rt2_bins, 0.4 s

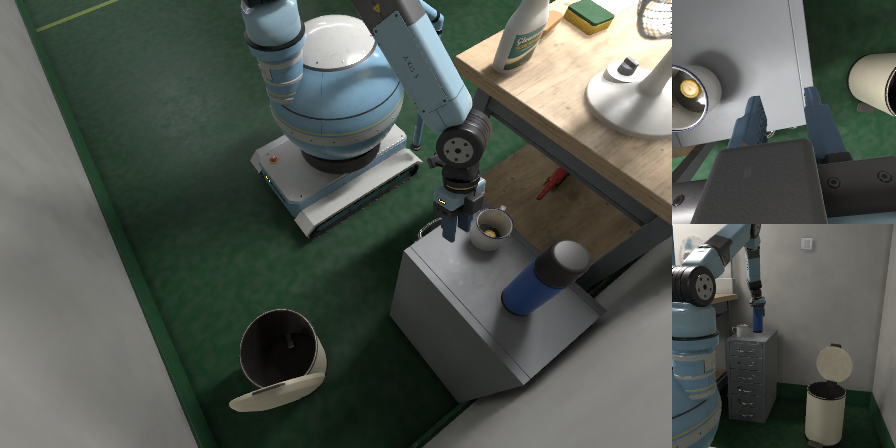R 180 818 788, 10 31 -94, 99 0 11, 36. Camera 571 1007 1494, -23 -44 -87, -82 57 -7

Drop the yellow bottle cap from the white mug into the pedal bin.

0 81 134 114 99 131 181 157
